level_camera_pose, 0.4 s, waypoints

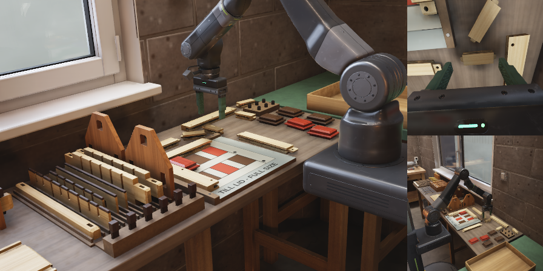R -2 484 1519, 0 100 0, -71 0 70, 85. Base. Camera 1359, -2 35 94, 100 6 0
R499621630500600500429500570085 B500500500

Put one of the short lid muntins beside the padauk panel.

R500621633500600500429500570085
